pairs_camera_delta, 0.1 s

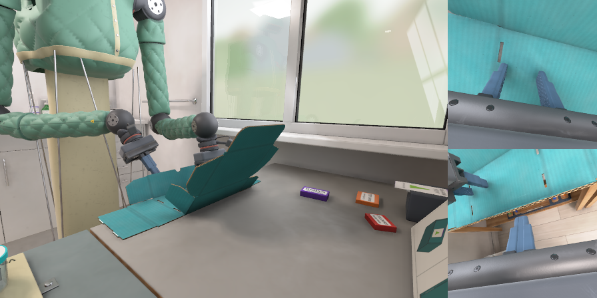R -222 76 706, 60 80 -10, -64 39 -66, 0. L -27 125 727, 17 98 -1, -66 11 -75, 49. Base. Camera 1004, 2 -99 -17

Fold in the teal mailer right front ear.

R: position x=-24 y=+14 z=-23 rotation rx=+8.1 ry=-3.7 rz=+2.9 | L: position x=+0 y=+9 z=+2 rotation rx=+0.2 ry=+0.5 rz=+0.2 grip=+1 | base forward=+0 left=+0 turn_left=+0.0
